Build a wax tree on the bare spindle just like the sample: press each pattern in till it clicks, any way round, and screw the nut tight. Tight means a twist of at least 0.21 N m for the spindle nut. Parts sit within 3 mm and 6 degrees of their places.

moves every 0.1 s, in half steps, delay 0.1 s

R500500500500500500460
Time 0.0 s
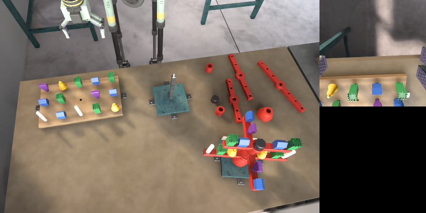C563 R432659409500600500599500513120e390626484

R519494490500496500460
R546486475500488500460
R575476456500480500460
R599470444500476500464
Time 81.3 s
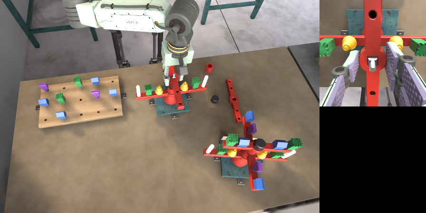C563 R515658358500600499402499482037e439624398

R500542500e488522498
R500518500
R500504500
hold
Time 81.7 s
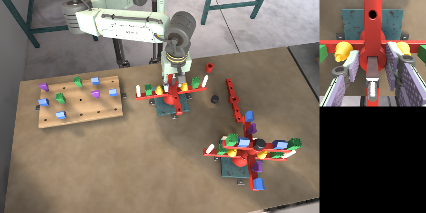C563 R515663358500600499402500482037e437627397

hold
R500500500500500500510
hold
hold
hold
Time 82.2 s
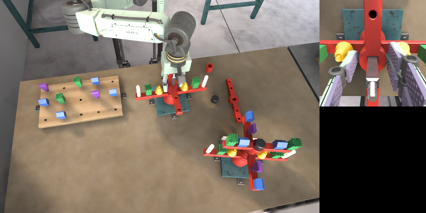C563 R515663358500600499402500482047e437627397

R500486500
R500462500
R498430499500502500500e514464508
R492400499500506500500e518448513
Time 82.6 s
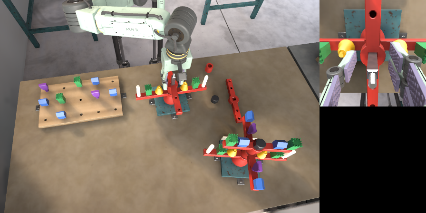C563 R515655358500600499402500482047e439623398

R472392500500516500500e508446523
R446404501500532500500e490450532
R416434500500552500500e461464541
R393476500500566500500e435482548
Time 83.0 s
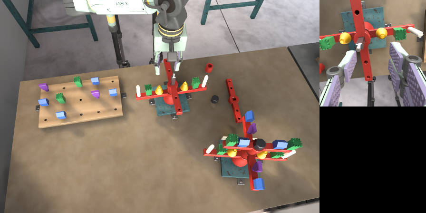C563 R504635358500600499400500506047e436613405

R380510499502574501500e421498555
R379532498502576501500e420508557
R383546498502572501500e423514556
R387556499500570500500e427518556
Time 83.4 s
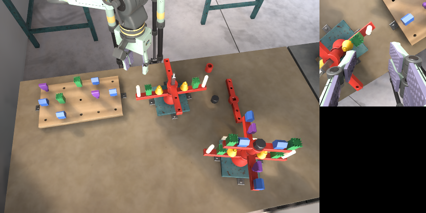C563 R478641357500600500418500557047e419614417

R396564498500564500500e436524555
R399572500502562501500e444526551
R402578499502560501500e449528549
R408582499500556500500e452534546
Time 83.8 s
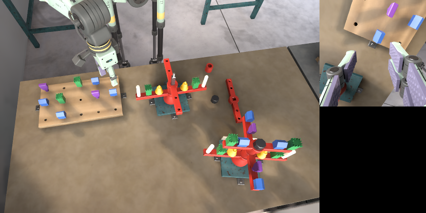C563 R456656357500600500453500588047e406620428

R419586499500550500500e459536540
R442584499500536500500e470532529
R463578501499524502500
R485564501
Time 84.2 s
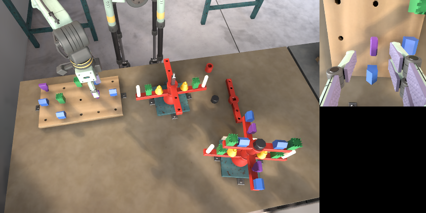C563 R443674357500600500481500598047e399627435

R498542499
R500520500
hold
hold
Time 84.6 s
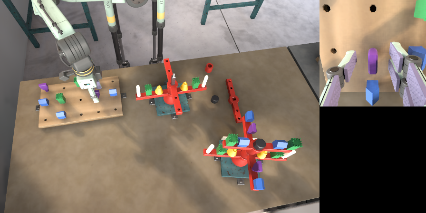C563 R442680357500600500481500598047e398631435

hold
R500500500500500500460
R500500500500500500460
R500500500500500500460
R500500500500500500460
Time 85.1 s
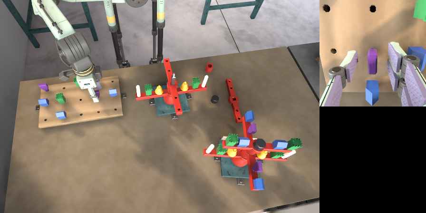C563 R442680357500600500481500598036e398631435

R500500500500500500464
hold
hold
hold
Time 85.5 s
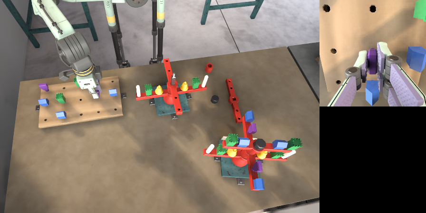C563 R442680357500600500481500598011e398631435

hold
hold
R503488499
R503466499e507482498
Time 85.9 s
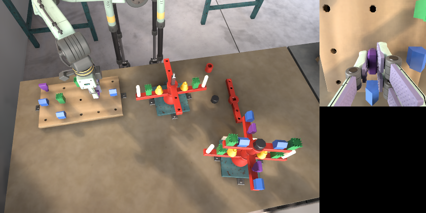C563 R442679357500600500481500598011e398630435

R517446489500488500500e519472484
R545434472500470500500e535470460
R571438454500456500500e551474434
R587452446500444500500e563482419
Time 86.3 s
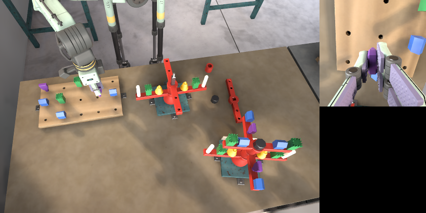C563 R451666352500600500463500593011e405624427

R598462446500438500500e571490416
R605466450499434502500e575494422
R608468458498432499500e577496429
R615468469498430499500e579492438
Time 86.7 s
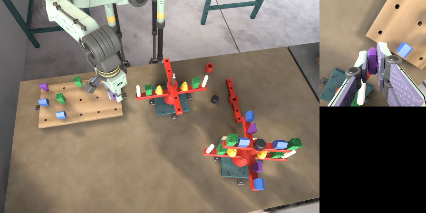C563 R473658341500600501423499564011e421623410

R615468484498432499500e578490448
R616468500498432499500e574490458
R616470510498434499500e574490464
R618472517498434499500e575492467
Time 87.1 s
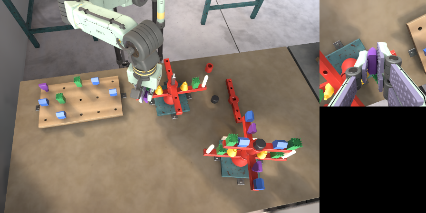C563 R498652340500600500402500518011e438620400

R606480519500442500500e568494473
R583492517500454500500e555498480
R555500513501470498500
R522500504501486498500
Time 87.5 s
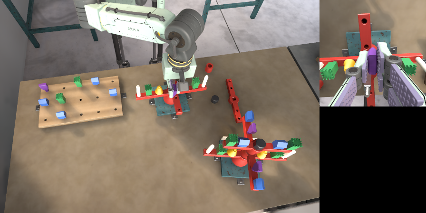C563 R517649343499600500401499483011e450620395

R504500500
hold
hold
R500512500
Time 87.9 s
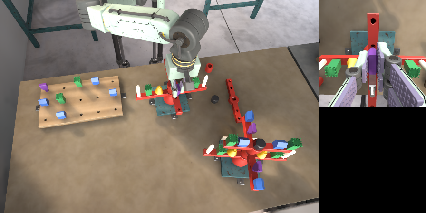C563 R518649343500600500402500481011e451620395

R500522500
R498528499502500501500
R500528500504500500500
R501528498508500501500
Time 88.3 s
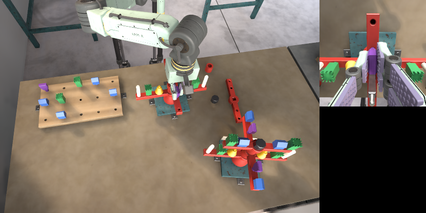C563 R517654343500600502402500481011e450623394

R501524496512500502500
R501522498e511504494
R500518500
R499506502494500500500
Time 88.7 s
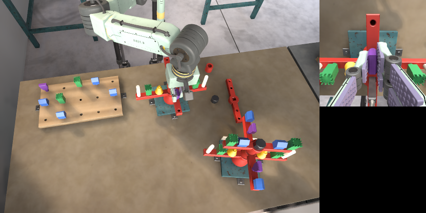C563 R518656343499600506402500481011e452624393

R499496504488500498500
R499496504490500498500
hold
hold
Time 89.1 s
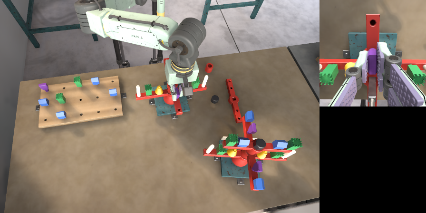C563 R518655343500600500402500481011e449623394

R500500500500500500518
hold
hold
hold
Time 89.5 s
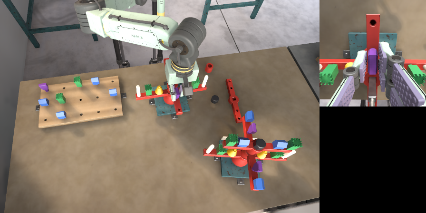C563 R518655343500600500402500481024e449623394

hold
hold
R500496500
R500472500
